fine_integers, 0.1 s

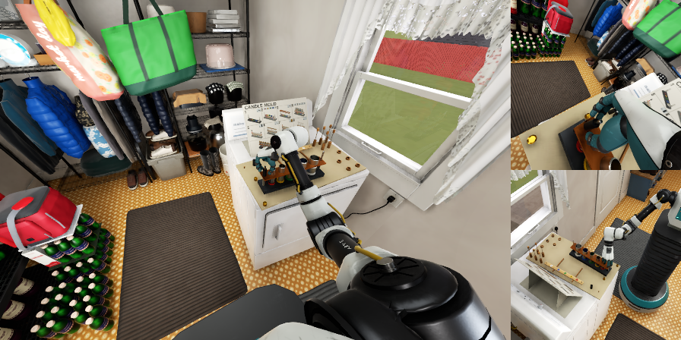R 530 -297 1048, 0 -2 -100, 88 48 -1, 29, tips 15 24 124, 24 68 125, 6 69 125, -10 40 65, -22 40 57. Base. Head -26 43. Camera 49 -10 1555, 66 -33 -67, -44 -90 1
53016,-29727,104837,15939,27023,-253,2946,1461,2436,12423,2403,6843,12548,581,6922,12516,-1004,3970,6519,-2184,3983,5738,0,0,0,-4508,7519

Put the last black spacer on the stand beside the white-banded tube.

53174,-29626,107160,16010,26969,-242,2957,1474,2411,12447,2405,6832,12549,577,6950,12523,-1003,3959,6577,-2184,3981,5897,2,-11,0,-4508,7517
